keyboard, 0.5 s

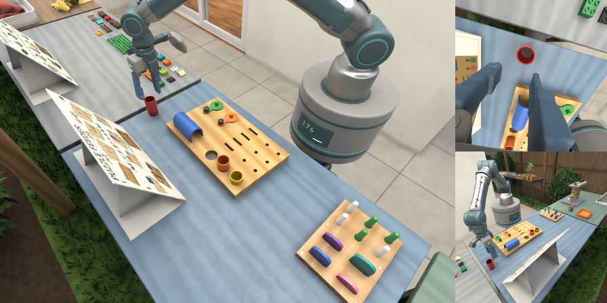R -258 600 774, 3 100 -1, 76 -2 64, 53. Base. Camera 729, 1 78 63, 100 -1 0

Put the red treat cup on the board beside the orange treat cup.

> a20 f25 w20
